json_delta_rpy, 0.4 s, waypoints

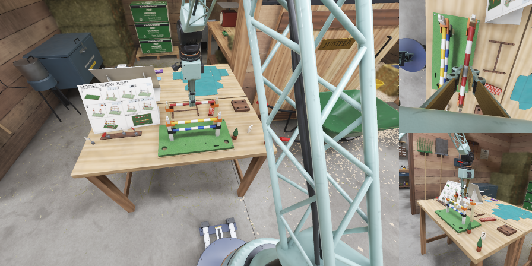R 762 281 225, 0 0 -100, 99 17 0, 14. Base. Camera 59 213 754, 66 2 -75, 4 -100 0

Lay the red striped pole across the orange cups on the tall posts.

{"arm": {"position": {"x": -0.1, "y": -1.0, "z": -6.8}, "grip": 0.05}}
